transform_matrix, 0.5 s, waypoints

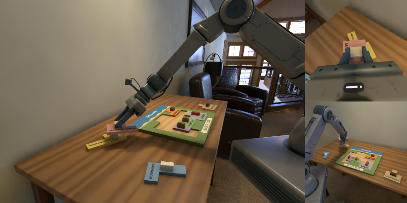R 343 608 88, -10 72 -68, 99 13 0, 35. Camera -272 588 347, 94 -18 -27, -19 -98 1
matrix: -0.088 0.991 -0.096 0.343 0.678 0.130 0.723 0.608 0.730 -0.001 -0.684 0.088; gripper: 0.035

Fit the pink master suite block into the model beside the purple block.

matrix: -0.460 0.747 -0.480 0.404 0.529 0.665 0.528 0.458 0.713 -0.011 -0.701 0.088; gripper: 0.024
